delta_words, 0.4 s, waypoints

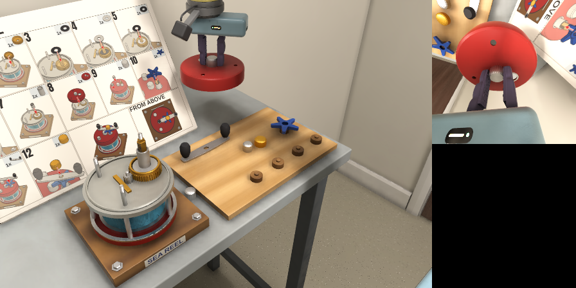R -23 297 690, 0 100 1, -98 -1 20, 23. Camera 449, -1 59 81, 100 1 0

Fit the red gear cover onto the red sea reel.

R left 34 up 31 near 87 cw 27 close 23
